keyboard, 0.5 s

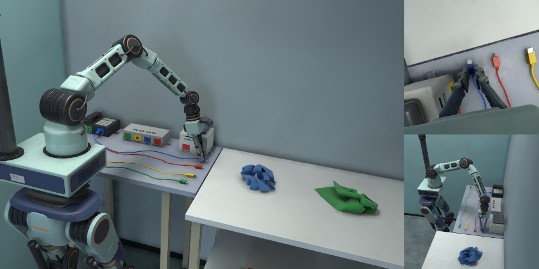R 48 752 1481, 26 96 -7, -28 0 -96, 15. Base. Camera 783, 3 40 92, 100 -7 0

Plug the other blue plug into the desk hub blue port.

> a53 r73 w13 q22 x15
